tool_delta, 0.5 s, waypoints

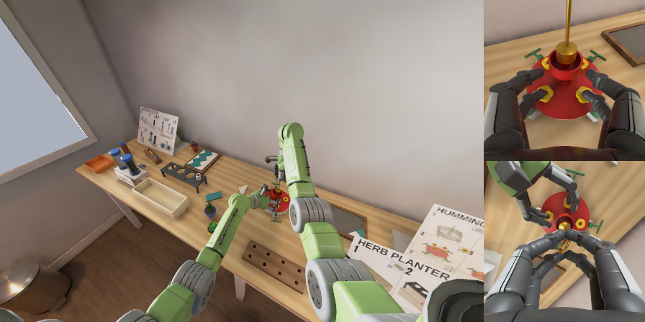R 190 572 545, 0 100 0, -10 0 100, 0, tips 18 -5 146, 18 8 146, -18 7 146, -18 -6 146. L 160 699 525, 68 53 51, 60 0 -80, 60, tips 18 38 147, 18 -38 147, -18 -38 147, -18 38 147. Base. Camera 777, 0 64 76, 100 0 0

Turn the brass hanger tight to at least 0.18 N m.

R499502490500499536500t500502499i500496499m500496498r500502499 L488501505500498500501t500500500i500500500m500492500r500501500 B500500500
